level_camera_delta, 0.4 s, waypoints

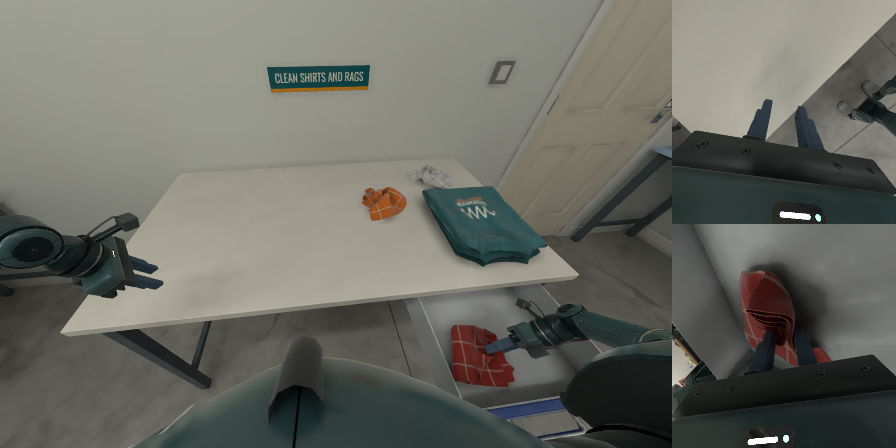R 446 696 223, -65 76 -7, 75 65 8, 26. L -405 420 282, 13 93 35, 61 20 -77, 33. Base. Head -7 43. Camera 1380, 0 68 73, 100 0 0

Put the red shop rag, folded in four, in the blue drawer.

R536484505503499476500 L500500500 B500500500 E499500
